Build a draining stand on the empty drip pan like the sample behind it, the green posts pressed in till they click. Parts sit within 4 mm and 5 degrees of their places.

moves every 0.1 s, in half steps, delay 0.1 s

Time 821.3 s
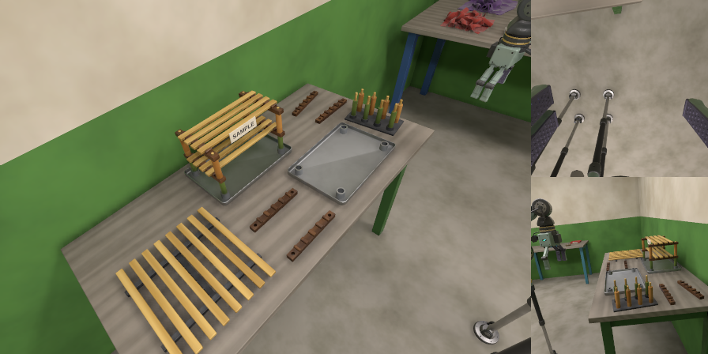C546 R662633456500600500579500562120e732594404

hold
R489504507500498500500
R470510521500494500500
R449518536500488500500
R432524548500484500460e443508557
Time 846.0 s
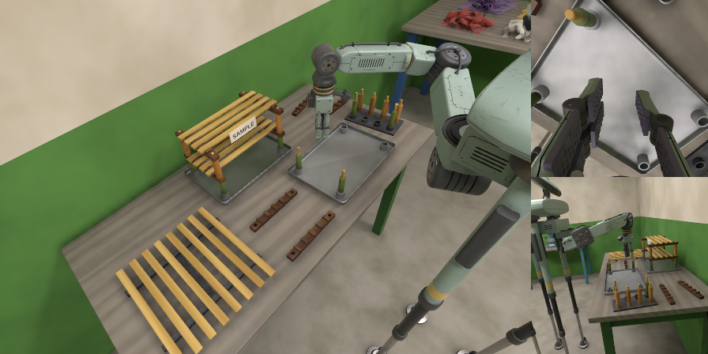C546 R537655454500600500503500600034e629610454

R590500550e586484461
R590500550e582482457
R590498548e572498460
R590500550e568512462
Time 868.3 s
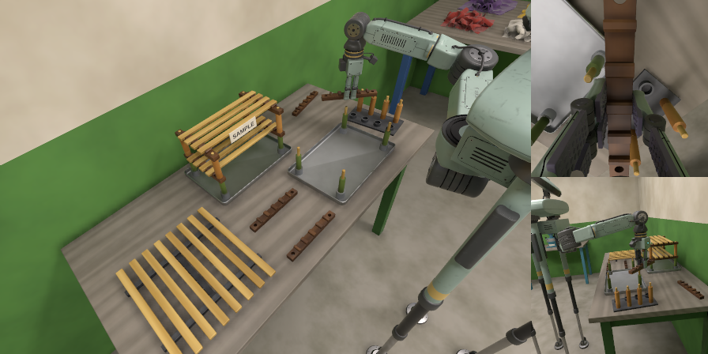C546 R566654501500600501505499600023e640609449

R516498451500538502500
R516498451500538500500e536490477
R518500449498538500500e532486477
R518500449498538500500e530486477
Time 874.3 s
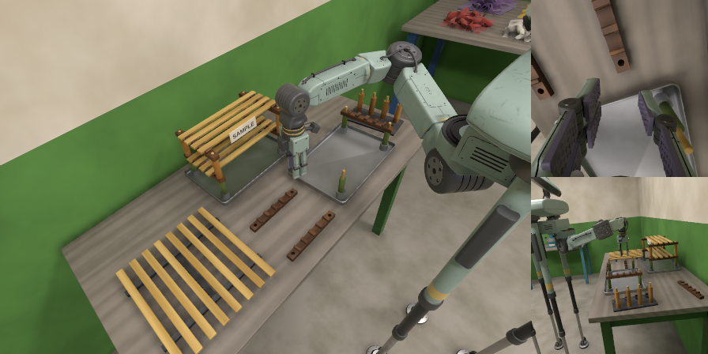C546 R505664413501600500450500587039e587605457

R437548442500470502500e417528483
R442544447500470502500e424528479
R451534458500476502500e439522481
R466524471500484502500e459512484
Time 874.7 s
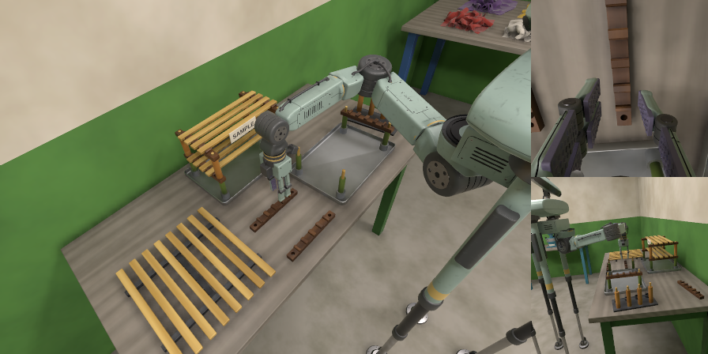C546 R490675399500600500430500572039e564612452

R483514484e477508490
R494506495500498500500
hold
hold
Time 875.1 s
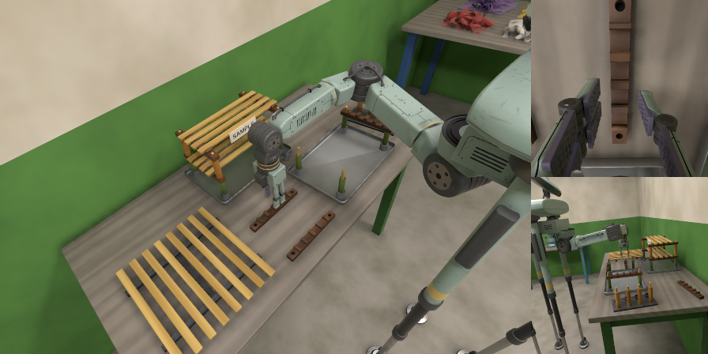C546 R488677397501600500428500569039e561613450

R500498500
hold
hold
R500498500
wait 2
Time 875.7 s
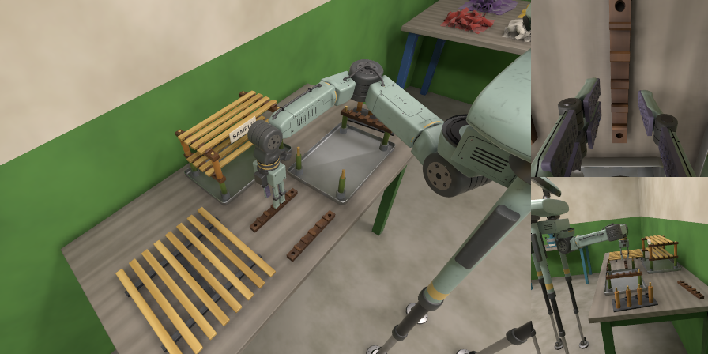C546 R488677397500600500428500569039e561613450

hold
R500526500
R500550500
R500556498
R500550498e498520502
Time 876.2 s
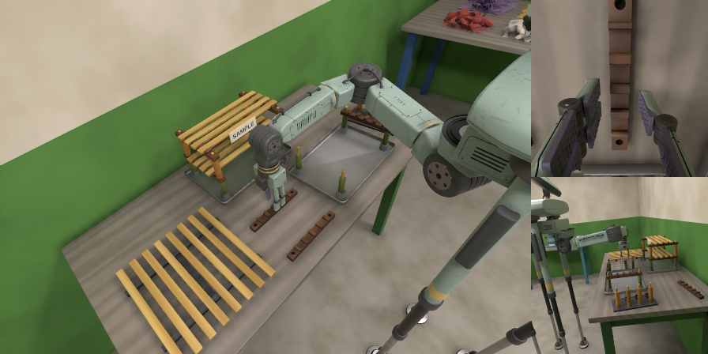C546 R488684397500600500428500569039e560617451

R500538500
R500522500
R500512500
hold
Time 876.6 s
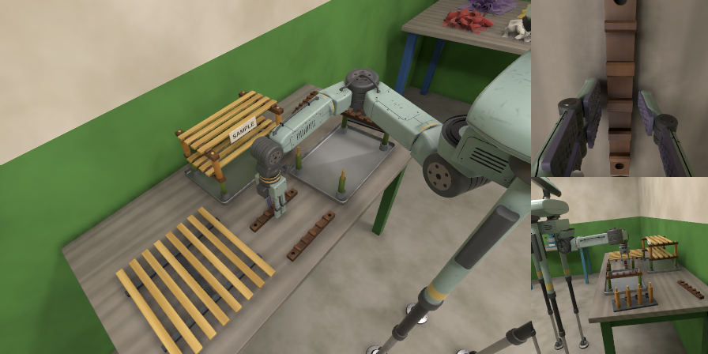C546 R488691397501600500428500569039e560619451

hold
R500498500500500502461
hold
R500500500500500500500
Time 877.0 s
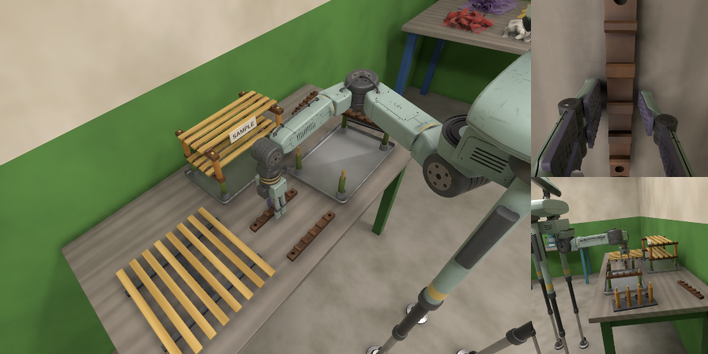C546 R488691397500600500428500569039e560620451

R500500500
hold
hold
hold
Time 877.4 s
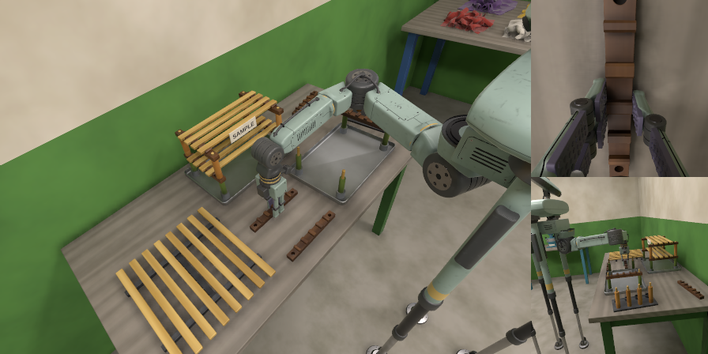C546 R488691397500600500428500569024e560620451

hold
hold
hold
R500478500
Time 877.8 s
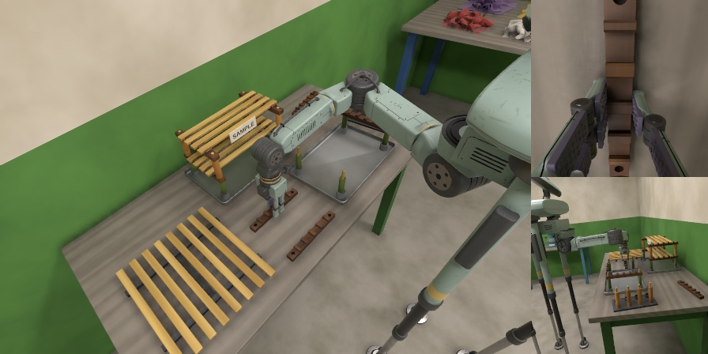C546 R488691397500600500428500569023e560620451

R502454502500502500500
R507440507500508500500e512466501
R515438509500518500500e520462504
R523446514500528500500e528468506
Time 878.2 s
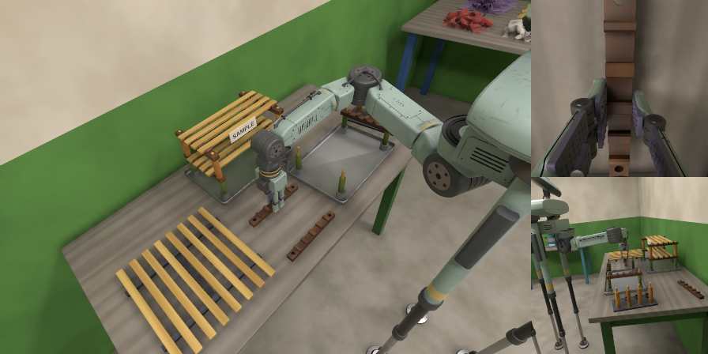C546 R489681398500600500431500572024e563613451

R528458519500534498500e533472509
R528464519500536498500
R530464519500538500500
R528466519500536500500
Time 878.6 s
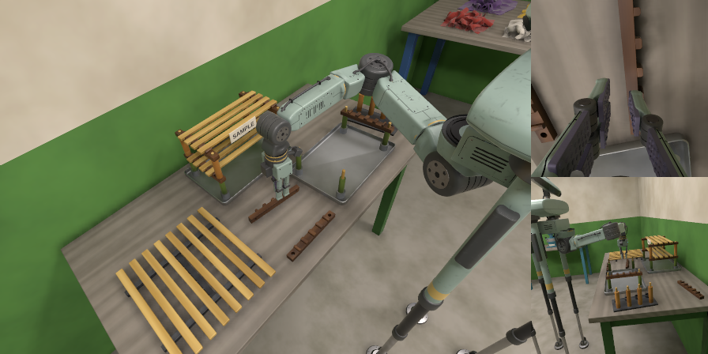C546 R494673401500600500449500586016e568609453

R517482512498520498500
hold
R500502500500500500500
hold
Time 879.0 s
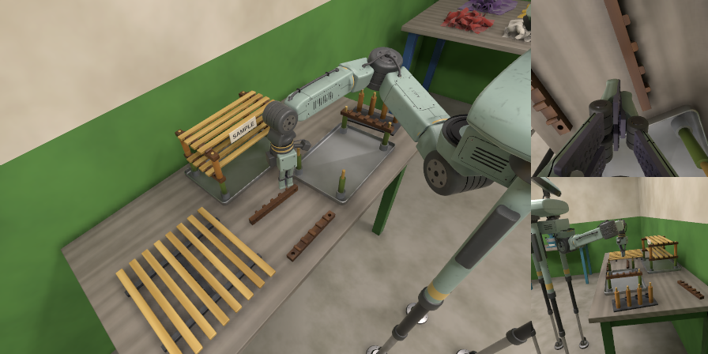C546 R498668404500600500463500593000e573607454

hold
R492504499500492500500
R484508499500484500500
R476510500500478500500
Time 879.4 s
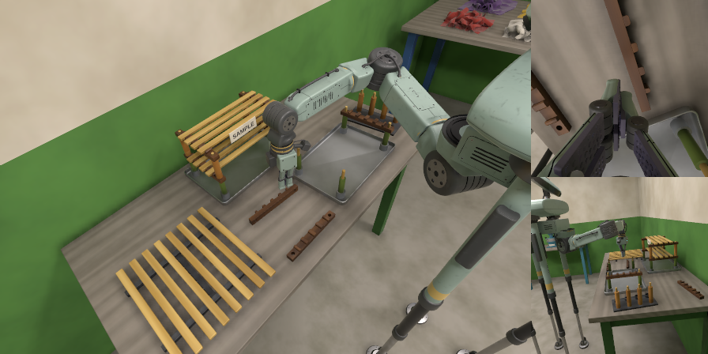C546 R498668403500600500461500592000e573607454

R470512499500472500540
R468512497500470500540
R470510497500472500540
R476510500500478500539
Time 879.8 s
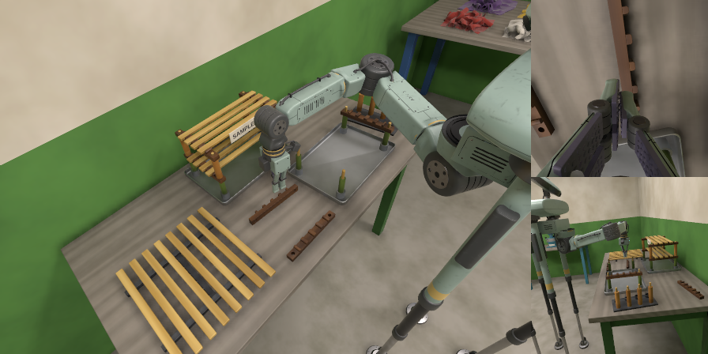C546 R491671403500600500442500581007e566611452

R484508499500484500500e488498495
R492504499502490500500e496494498
hold
hold
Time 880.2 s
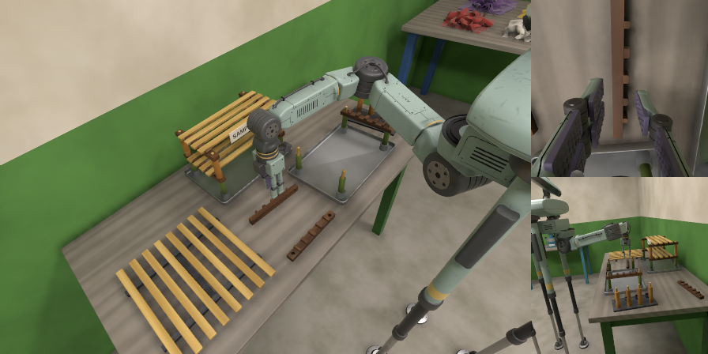C546 R488672403500600500433500574037e564611451

hold
hold
R498520500
R498540500498502502500
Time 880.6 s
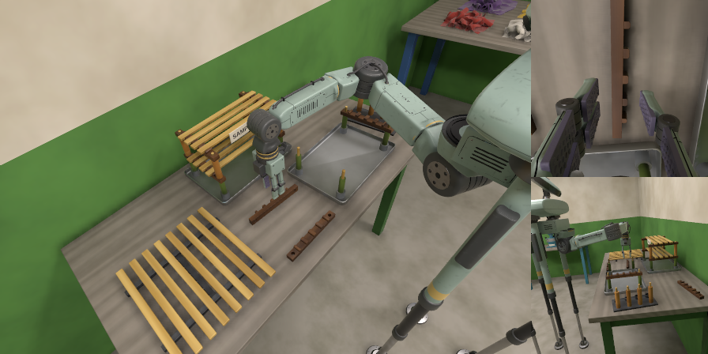C546 R488673403500600500433500574042e564611451

R498554500
R500556500500500500500
R500546498e494516499
R500532498
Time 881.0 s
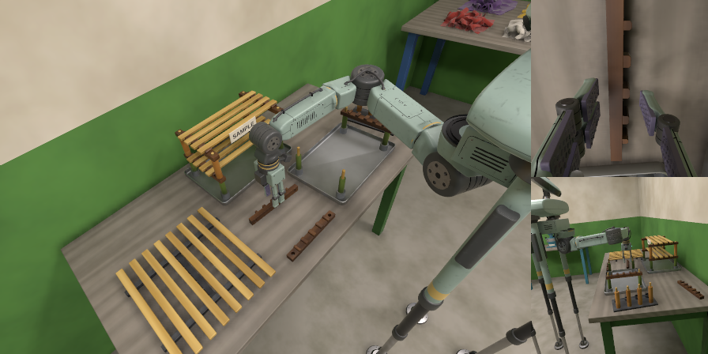C546 R487685403500600500434500575042e563618452

R500516500
hold
hold
R500498500500500500460
R500498500500500500460
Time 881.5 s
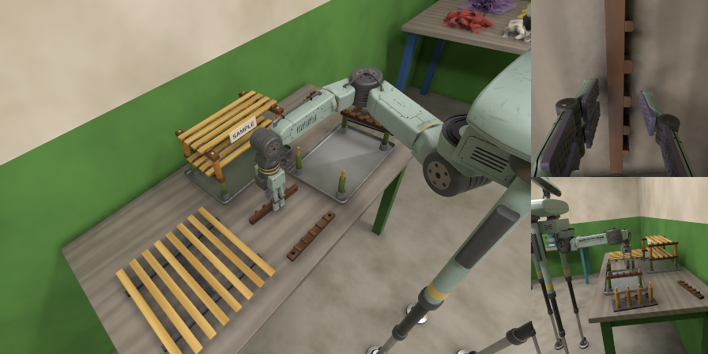C546 R487687403500600500434500575042e563619452

R500500500500500500460
hold
hold
hold
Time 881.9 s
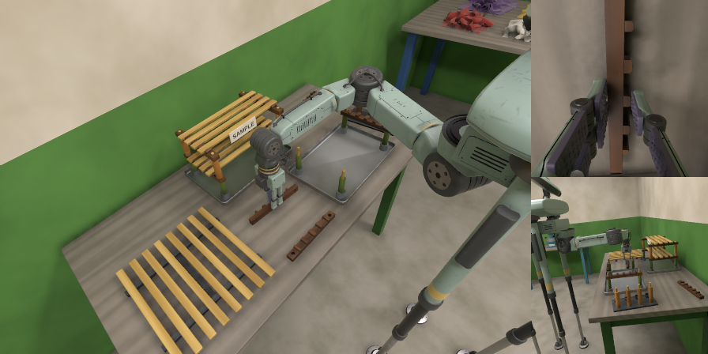C546 R487687403500600500434500575024e563619452

hold
hold
hold
hold
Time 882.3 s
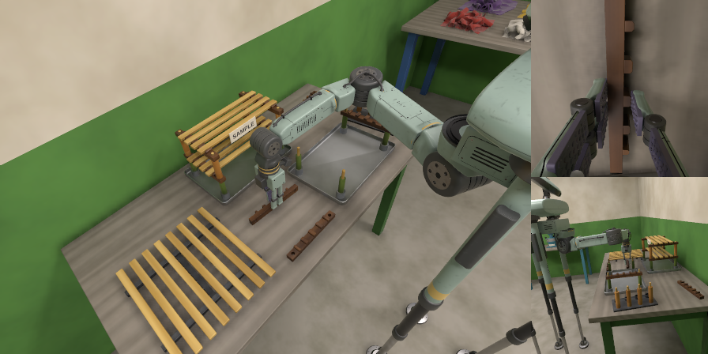C546 R487687403500600500434500575023e563619452

hold
hold
R500502502
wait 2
R500482500502500502500
R500462500504500504500
R502462498511500509500
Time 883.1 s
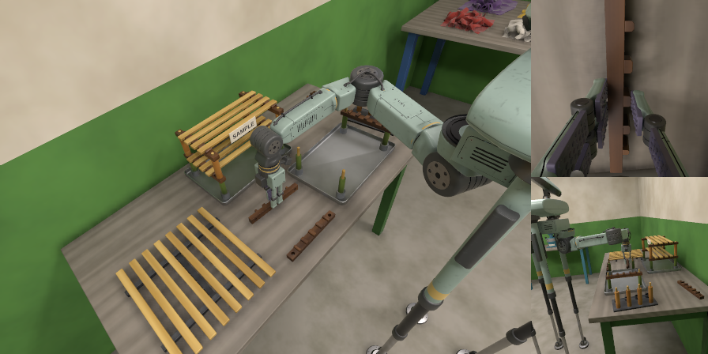C546 R487683403498600501434498575023e564617452

R504476496519500516500
R505488494524500522500e505464494
R505496494526500524500e505462494
R504498496526500522500
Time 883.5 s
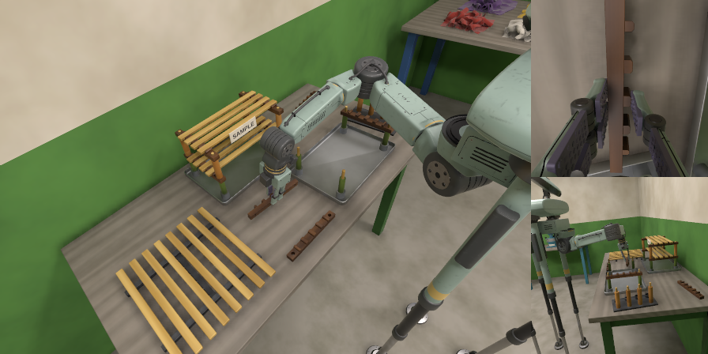C546 R488680402483597518436475572023e565609451

R504498496526500522500
R505498494526500522500
R505500494526500522500
R505498494526500522500
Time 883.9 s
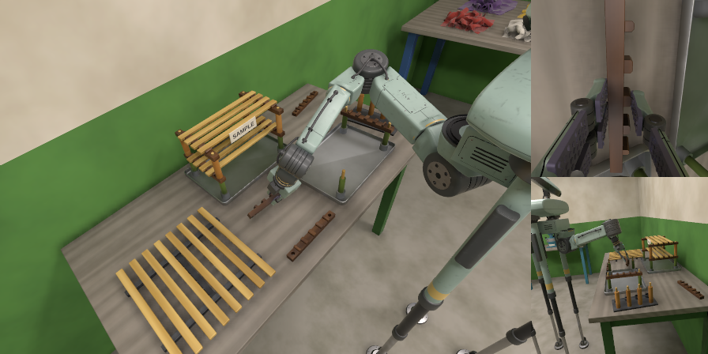C546 R489680401467587537442450565023e562605449

R505498494526500522500e468480477
R506498495526500522500
R506498495526500524500
R505502494526502522500
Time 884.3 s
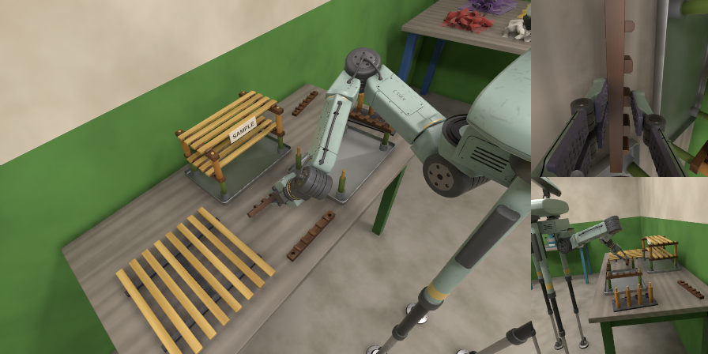C546 R490679400453571553453429553023e554602444

R505506494522502520500
R503526494517500514500e454518472
R502544496509500507500e463528483
R500542500e477528490
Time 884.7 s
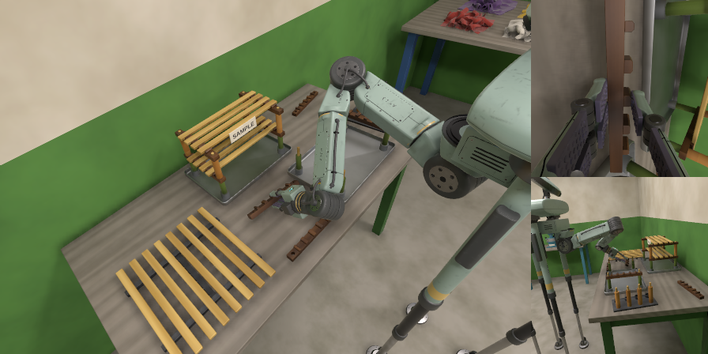C546 R491685399446557561462418543023e544606438

R500530500
R502516498
hold
hold
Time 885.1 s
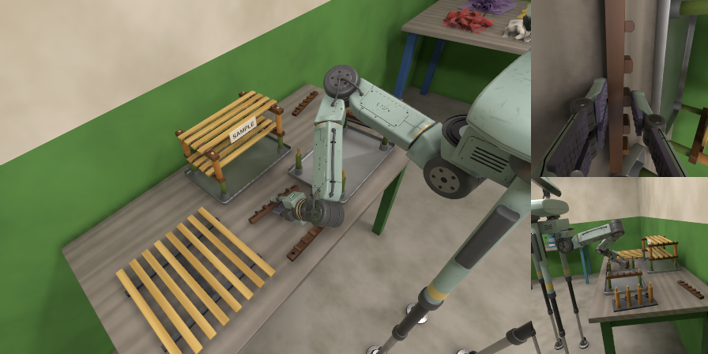C546 R491689399445557562462418543023e543609437

hold
R500502500498500500510
R500502500498500500505
hold
hold
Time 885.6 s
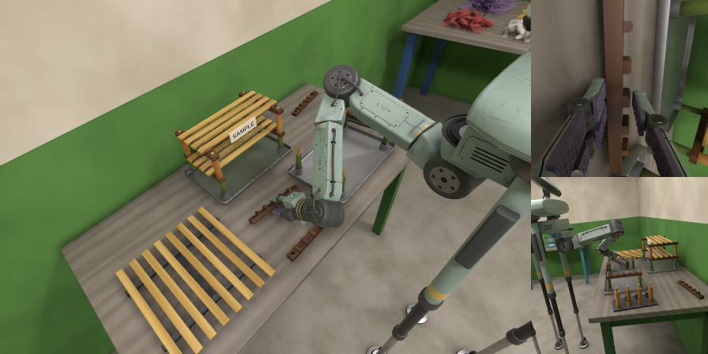C546 R491689399445557561463418543029e543609437

hold
hold
R509492491
R518478481
R527456472496500496500
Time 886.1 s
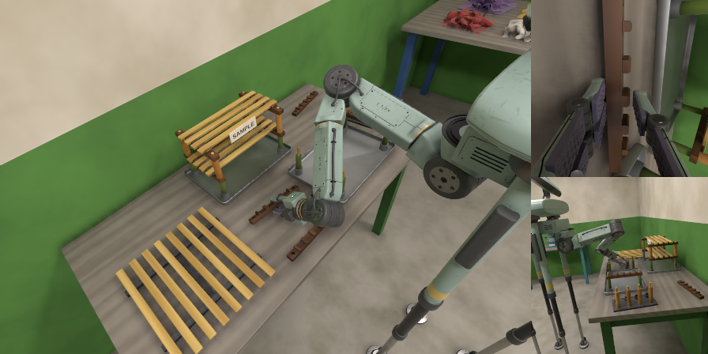C546 R492688398445557561462418543028e543609437

R527442470491500491500e518466504
R513442485483500484500
R498452504476500478514
R489464515472500475500
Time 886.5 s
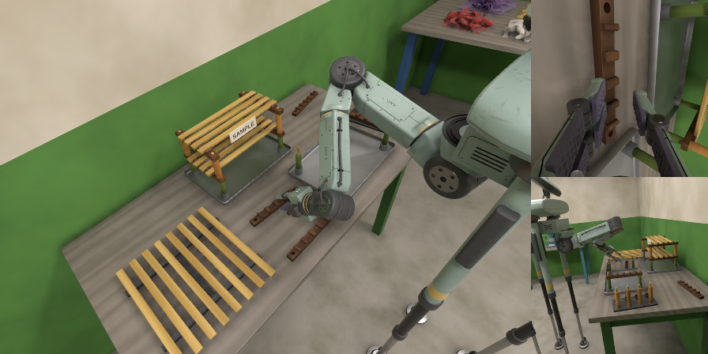C546 R496677393449565557457424549028e547603439

R484478517470500475500
R485490515472500475500
R485500515472500475500
R484504517472500475500e528522521
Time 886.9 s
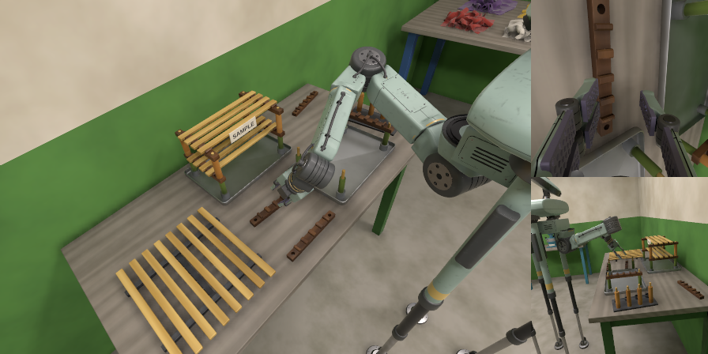C546 R494672396464584541445446563042e560603448

R486506517472500475500e523524518
R486504517472500475500e515530515
R487506515472498475500e505532510
R487504513474500478500e499528506
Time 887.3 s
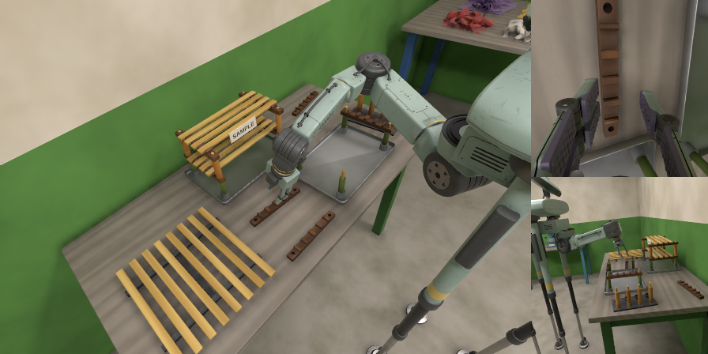C546 R491673399481596521437472572042e565609451

R489504513478500480500e496526504
R491504511481500484500e496518502
R493502507485500489500e494516499
R498500504493500493500
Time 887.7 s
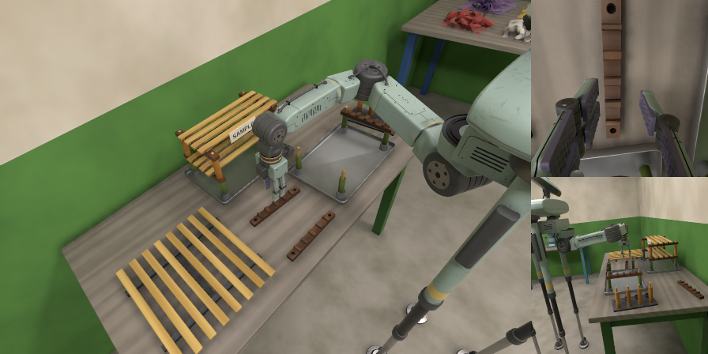C546 R488673402497600503434496575042e564614452

R498500502
hold
hold
R507514493502500500497
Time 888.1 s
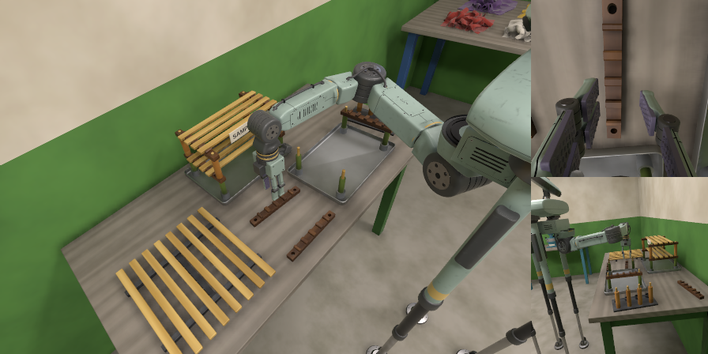C546 R488674403500600499434500575042e564615452

R511524487
R509518491
R502506498
hold
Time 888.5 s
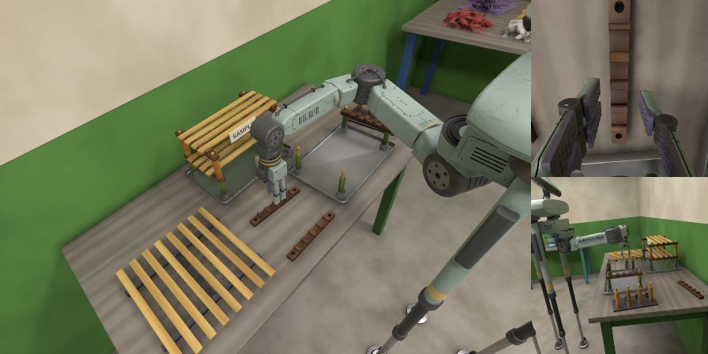C546 R489677401500600500434500575039e564617452

hold
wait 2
R500524500
R500550498
R500558498e498524502
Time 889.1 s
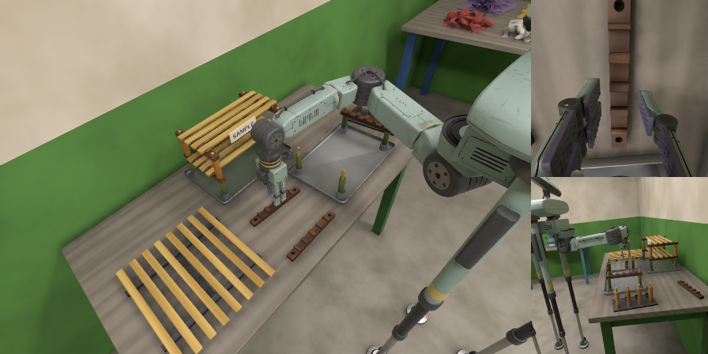C546 R489681401500600500434500575039e564618452

R500550500e496520500
R500536500e498512500
R500524500e500508500
Re500504500
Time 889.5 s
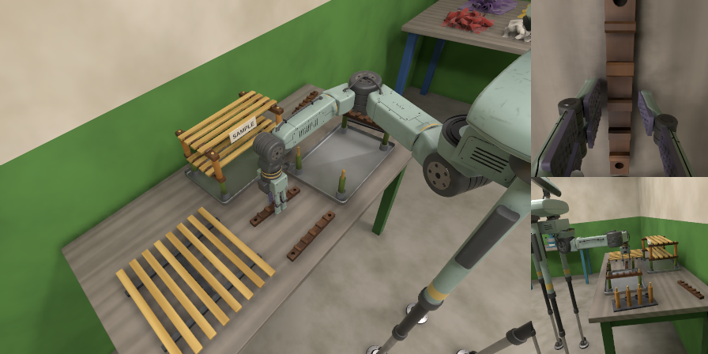C546 R489691401500600500434500575039e563623453

R500502500
R500500500
R500502500500500500461
R500500500
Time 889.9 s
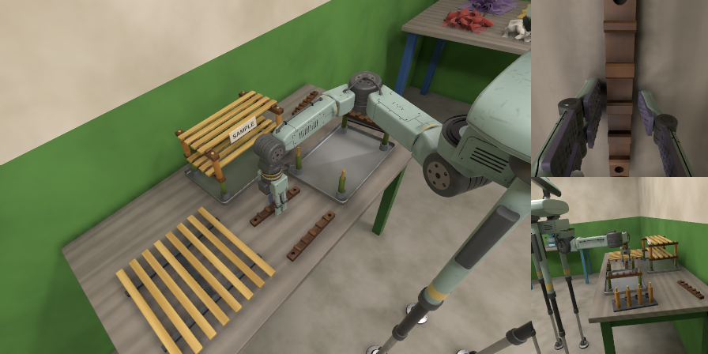C546 R489691401500600500434500575039e563623453

hold
hold
hold
hold
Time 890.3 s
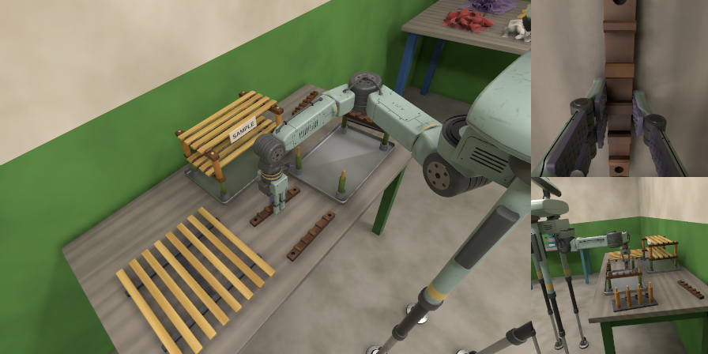C546 R489691401500600500434500575024e563623453

hold
hold
hold
hold
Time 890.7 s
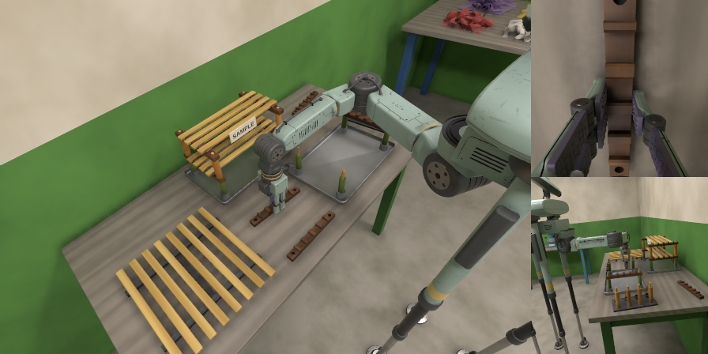C546 R489691401500600500434500575023e563623453

R500476500
R502452500500502500500
R510438505500510500500
R517436510500520500500
